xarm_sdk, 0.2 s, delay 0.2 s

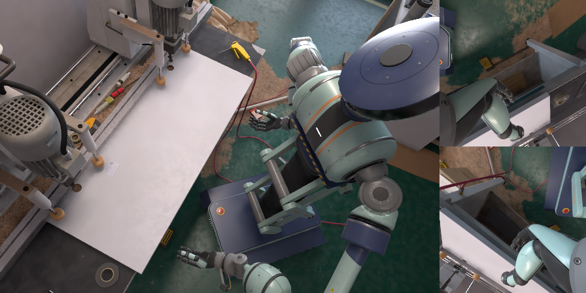R 84 -337 47, 79 -60 13, 11 -7 -99, 52, tips 15 14 124, 21 80 125, 4 80 126, -13 81 121. L 572 150 46, 80 -58 13, -11 8 99, 54, tips 14 -13 124, 21 -81 125, 4 -82 125, -13 -82 121. Camera 642 314 1238, -26 -40 -88, -94 32 13
right.set_servo_cartesian([84.0, -337.4, 46.8, -82.4, 0.4, -127.0])
right.set_gripper_position(458)
right.move_thumb(15.3, 13.7, 124.3)
right.move_index(21.2, 80.5, 125.1)
right.move_middle(4.1, 80.3, 125.5)
right.move_ring(-12.6, 80.6, 121.4)
left.set_servo_cartesian([571.7, 150.4, 46.2, 82.5, -0.1, 54.2])
left.set_gripper_position(474)
left.move_thumb(14.5, -12.8, 124.4)
left.move_index(21.1, -80.8, 125.1)
left.move_middle(4.2, -81.8, 125.2)
left.move_ring(-12.6, -82.1, 121.4)

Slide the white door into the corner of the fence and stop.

right.set_servo_cartesian([80.7, -334.5, 47.6, -82.3, 0.4, -127.0])
right.set_gripper_position(457)
right.move_index(21.5, 81.1, 125.2)
right.move_middle(4.0, 80.6, 125.5)
right.move_ring(-12.6, 80.4, 121.3)
left.set_servo_cartesian([569.0, 154.1, 46.9, 82.2, -0.1, 54.2])
left.set_gripper_position(470)
left.move_index(21.1, -81.5, 125.1)
left.move_middle(4.3, -81.8, 125.2)
left.move_ring(-12.5, -82.4, 121.5)
